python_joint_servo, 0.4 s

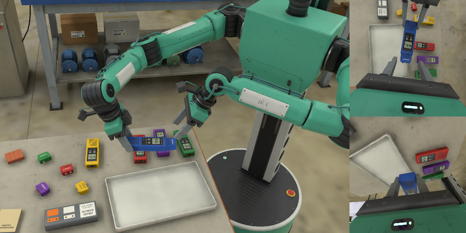R joints 81 23 -64 48 92 -107 77, 742 -210 145, -26 31 -91, -77 -64 0, 44. L joints 91 15 -84 91 78 -69 27, 643 -97 204, 32 -39 -86, -77 -64 1, 60. Torso joints 622. Camera 1350 352 929, -65 -43 -63, -59 80 6
right.servo_j([1.412, 0.400, -1.120, 0.837, 1.607, -1.860, 1.341])
right.gripper.move(0.044)
left.servo_j([1.592, 0.269, -1.457, 1.588, 1.364, -1.207, 0.471])
left.gripper.move(0.060)
torso.move(0.622)

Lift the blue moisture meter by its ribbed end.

right.servo_j([1.412, 0.399, -1.119, 0.834, 1.609, -1.862, 1.340])
right.gripper.move(0.035)
left.servo_j([1.569, 0.263, -1.468, 1.573, 1.344, -1.188, 0.463])
